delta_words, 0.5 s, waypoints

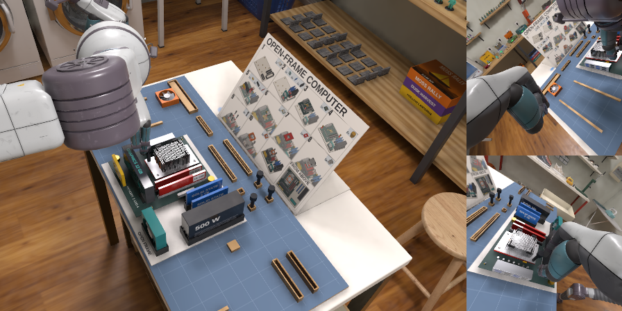R -178 820 760, 0 100 0, 36 0 -93, 12, tips 22 37 153, 22 85 156, 9 54 93. L -288 742 1038, 0 100 1, -100 0 -9, 0, tips 30 -54 100, 26 -60 154, 8 -54 93. Camera 926, 6 75 66, 100 -8 0

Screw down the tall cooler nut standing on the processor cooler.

R right 16 near 29 tipaway 0 close 4t500500500i501493499m500500500 L right 1 down 1 away 1t501500501i500500500m500500501
